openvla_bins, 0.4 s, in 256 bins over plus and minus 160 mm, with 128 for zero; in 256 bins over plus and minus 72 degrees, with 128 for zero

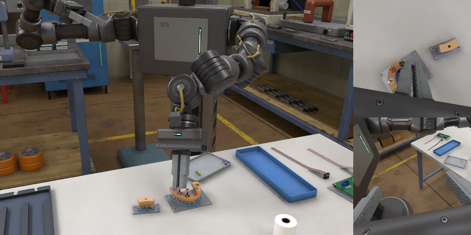R -272 -316 1179, 89 46 -2, -15 26 -95, 110. L 7 147 795, -6 98 -16, -90 2 44, 5. Camera 480, 0 -93 -37

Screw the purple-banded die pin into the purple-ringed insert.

128 128 128 128 128 128 255 127 128 128 124 208 115 12
